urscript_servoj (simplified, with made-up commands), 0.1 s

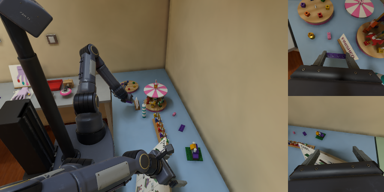R joints 102 19 108 138 94 -22 54, 413 -215 338, 68 18 -71, 25 -97 0, 110. L joints 84 46 33 118 31 -40 128, 306 567 78, 30 49 -82, 85 -52 0, 63. Torso joints 576. Base. Camera 236 -565 987, 14 78 -61, 98 -18 -1
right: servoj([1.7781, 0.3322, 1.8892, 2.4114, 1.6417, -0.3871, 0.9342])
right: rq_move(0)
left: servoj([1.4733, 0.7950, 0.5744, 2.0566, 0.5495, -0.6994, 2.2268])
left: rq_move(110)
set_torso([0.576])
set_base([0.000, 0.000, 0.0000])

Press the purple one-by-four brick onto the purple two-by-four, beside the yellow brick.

right: servoj([1.7783, 0.3330, 1.8889, 2.4112, 1.6429, -0.3871, 0.9323])
left: servoj([1.4737, 0.5996, 0.5974, 2.1418, 0.6224, -0.5736, 2.1722])
left: rq_move(133)
set_base([0.000, 0.000, -0.0001])
